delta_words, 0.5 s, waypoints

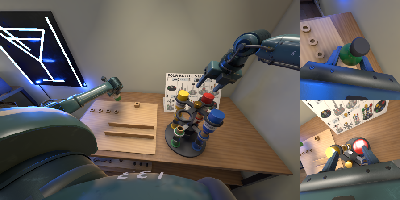R 266 254 394, -9 93 36, 97 17 -19, 70. L -272 445 620, -35 72 60, 70 -22 68, 51. Base. Head 30 40. Camera 595, 0 64 77, 100 0 0

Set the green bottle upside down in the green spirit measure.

R left 71 up 53 away 5 tipaway 10 cw 10 tipleft 30 open 8 L right 70 up 58 near 30 tipaway 13 cw 16 tipright 18 close 9 B500500500 E500500
